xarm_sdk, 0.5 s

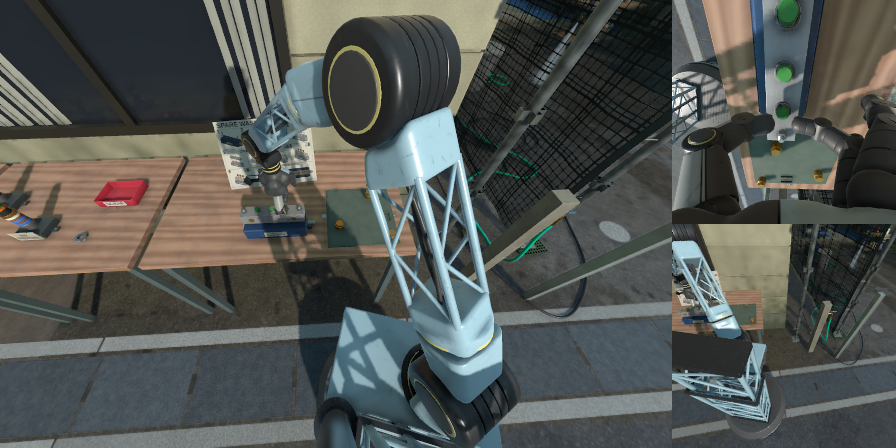R 499 534 971, 1 -5 -100, 96 28 0, 20, tips 0 -24 158, 30 105 170, 0 20 160, -30 107 170. Base. Camera 10 220 1626, 56 13 -82, 23 -97 0
arm.set_servo_cartesian([499.3, 534.1, 971.2, -179.9, 2.9, 106.3])
arm.set_gripper_position(113)
arm.move_thumb(0.0, -23.7, 157.7)
arm.move_index(30.3, 105.5, 170.1)
arm.move_middle(0.0, 19.8, 159.7)
arm.move_ring(-30.3, 107.3, 169.5)
base.move(0.0, 0.0, 0.0)

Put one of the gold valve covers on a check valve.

arm.set_servo_cartesian([498.9, 534.7, 976.4, -179.8, 3.0, 106.3])
arm.set_gripper_position(124)
arm.move_thumb(0.0, -24.5, 157.7)
arm.move_index(30.3, 120.3, 160.1)
arm.move_middle(0.0, 20.6, 159.6)
arm.move_ring(-30.3, 124.6, 157.5)
